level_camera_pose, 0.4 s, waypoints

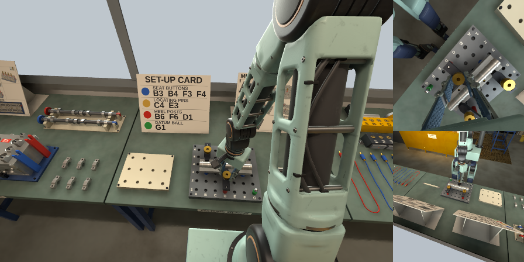R 122 678 336, 0 100 0, -80 -1 60, 33. Base. Camera 788, 0 77 63, 100 0 0
R530670334500600500420499560033 B500500500

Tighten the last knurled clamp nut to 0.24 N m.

R530670334500600500427499568025
